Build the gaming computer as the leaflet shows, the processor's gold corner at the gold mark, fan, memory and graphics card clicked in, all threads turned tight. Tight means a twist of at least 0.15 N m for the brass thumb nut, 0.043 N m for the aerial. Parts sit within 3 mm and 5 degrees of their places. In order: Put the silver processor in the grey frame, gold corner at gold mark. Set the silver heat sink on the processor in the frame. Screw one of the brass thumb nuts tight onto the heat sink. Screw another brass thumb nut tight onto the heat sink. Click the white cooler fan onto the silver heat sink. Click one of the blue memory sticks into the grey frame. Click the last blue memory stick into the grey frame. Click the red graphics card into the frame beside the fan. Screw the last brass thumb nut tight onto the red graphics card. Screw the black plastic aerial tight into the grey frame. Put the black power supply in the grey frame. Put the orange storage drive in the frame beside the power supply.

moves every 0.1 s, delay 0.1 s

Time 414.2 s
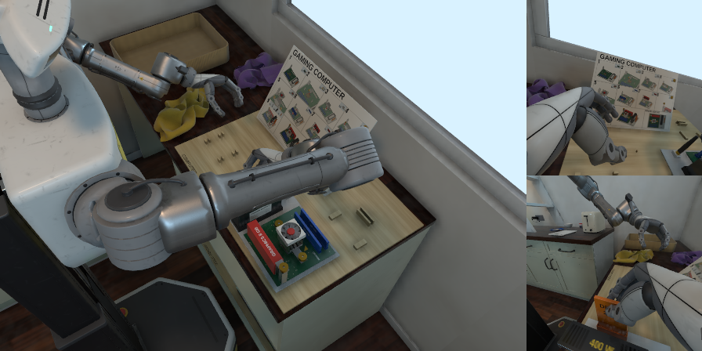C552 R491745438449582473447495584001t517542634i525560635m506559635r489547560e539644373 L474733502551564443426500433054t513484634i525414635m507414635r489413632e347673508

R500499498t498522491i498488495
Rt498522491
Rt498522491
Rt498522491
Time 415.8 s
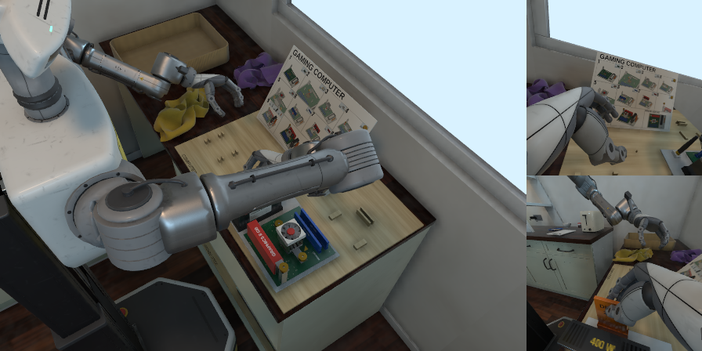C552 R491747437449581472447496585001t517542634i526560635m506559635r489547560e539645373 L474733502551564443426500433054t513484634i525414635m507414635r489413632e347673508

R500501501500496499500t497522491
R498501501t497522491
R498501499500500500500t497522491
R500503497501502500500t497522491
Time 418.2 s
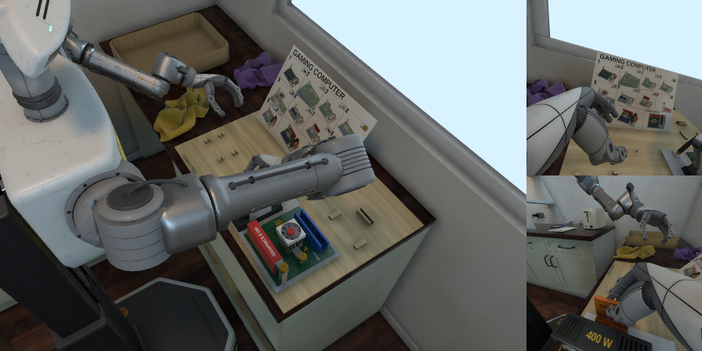C552 R491753438450582472446496584002t517542634i526560635m507559635r489547560e537650374 L474733503551564443426500433054t513484634i525414635m507414635r489413632e347673508

Rt496522491
Rt496522491
Rt496522491
Rt496522491m500489495
Rt496522491
Rt496518493i498490496m499491496
Rt498507498i499496499m499497499
Rt500499500i500501500m499500500
Rm500501500
Ri500501500
Rt500500499i500501500m500501500
Rt500498500i500503500m500503500
Rt499493500i500506500m500508499r500499503
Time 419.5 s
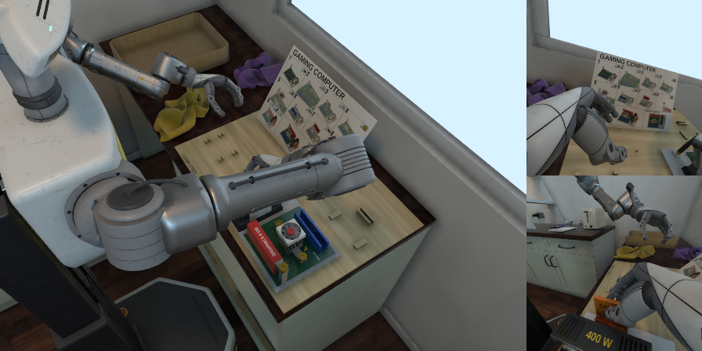C552 R491753438450582472446496584006t517540634i526563635m507561636r489547560e537650374 L474733503551564443426500433054t513484634i525414635m507414635r489413632e347673508

Rt499492500i500507500r500499505
Rt499495500i500504500m500505500r500499506
Rr500499506
Rr500499505
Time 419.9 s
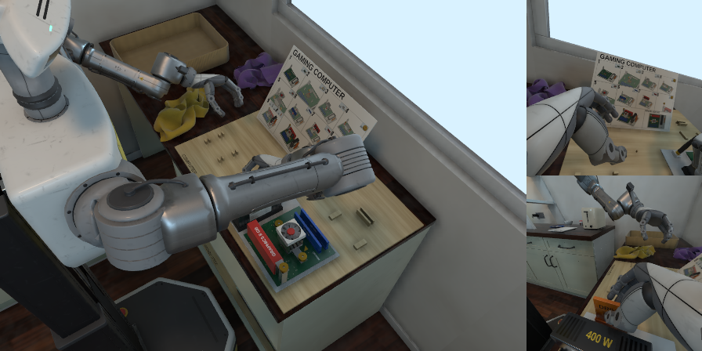C552 R491753438450582472446496584021t516532634i526569635m507569635r489546566e537650374 L474733503551564443426500433054t513484634i525414635m507414635r489413632e347673508

Rr500498504
hold
hold
R500488498
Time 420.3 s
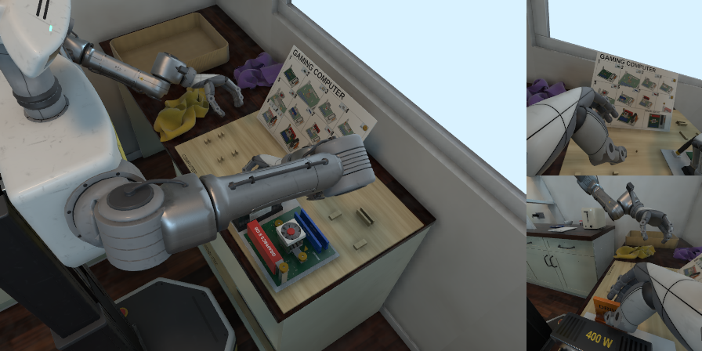C552 R491753438450582472446496584021t516532634i526569635m507569635r489543571e537650374 L474733503551564443426500433054t513484634i525414635m507414635r489413632e347673508

R501476496500502500500
R506462491499505501500
R512455485499509501500
R523457475499517502500
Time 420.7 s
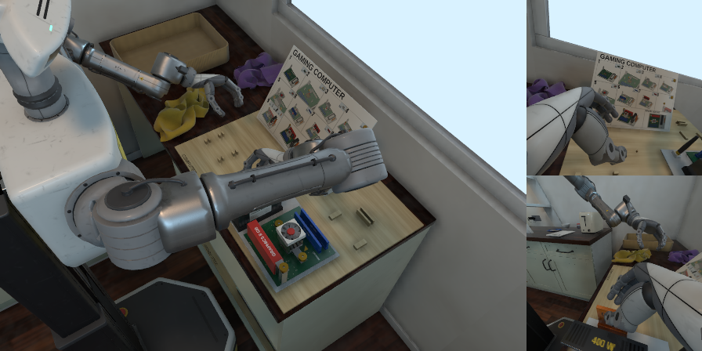C552 R493739435448581475452496588021t516532634i526569635m507569635r489543571e543638367 L474733503551564443426500433054t513484634i525414635m507414635r489413632e347673508

R532465466498524504500
R539478459498529505500
R540490457499530505500
R540499456499531506500
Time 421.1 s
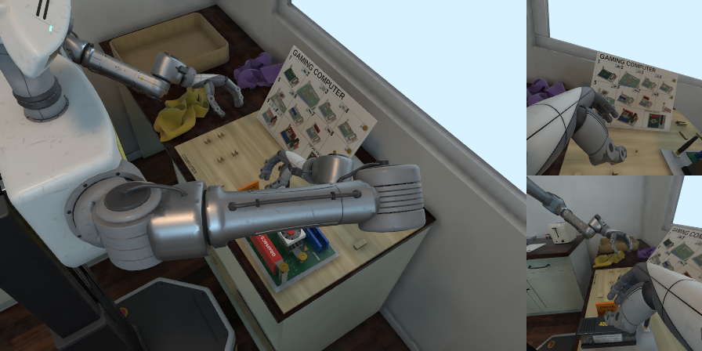C552 R508728421437578496490497599021t516532634i526569635m507569635r489543571e550632334 L475733502551564443426500433054t513484634i525414635m507414635r489413632e347673508

R540504457499531506500
R539506457500531505500
R538506457501531504500
R537506457501531504500
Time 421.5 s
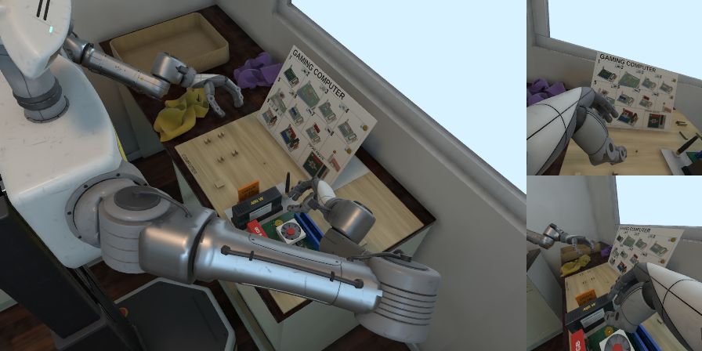C552 R525730404437573525535498594021t516532634i526569635m507569635r489543571e544642299 L474733503551564443426500433054t513484634i525414635m507414635r489413632e347673508

R536505458502530505500
R535505460502529504500
R534506462503528503500
R532506463503528503500
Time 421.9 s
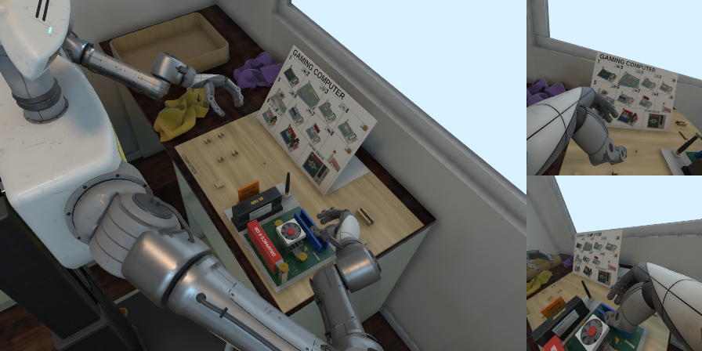C552 R541731389448569551570499571021t516532634i526569635m507569635r489543571e527656271 L474733502551564443426500433054t513484634i525414635m507414635r489413632e347672508

R532506463503529503500
R529505466503526502500
R522505473503520501500
R514503484502513501500
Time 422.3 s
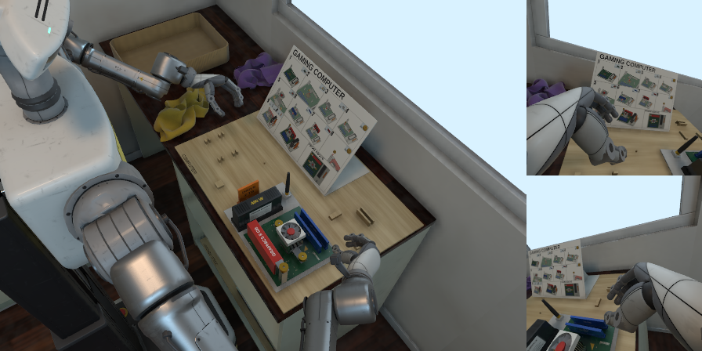C552 R554733375467565568590500543021t516532634i526569635m507569635r489543571e506672258 L474733502551564443426500433054t513484634i525414635m507414635r489413632e347672508

R506502494
hold
hold
hold
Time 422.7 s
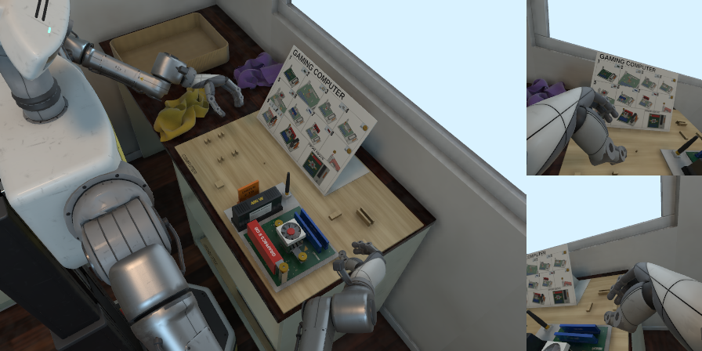C552 R556734374470564570592501538021t516532634i526569635m507569635r489543571e503675257 L475733502551564443426500433054t513484634i525414635m507414635r489413632e347673508

hold
hold
R499499500
hold
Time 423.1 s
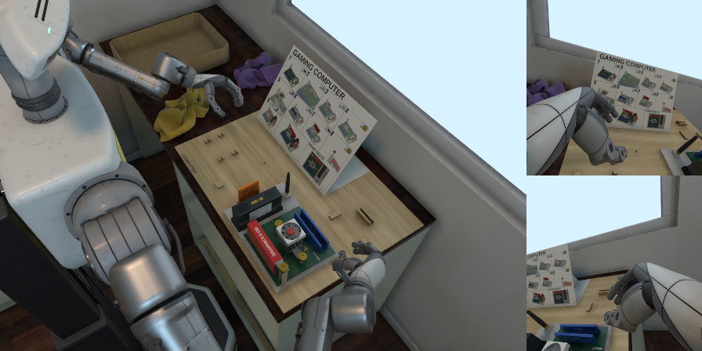C552 R555734374470564571592501538021t516532634i526569635m507569635r489543571e503675257 L475733502551564443426500433054t513484634i525414635m507414635r489413632e347673508

hold
R499499500
hold
hold
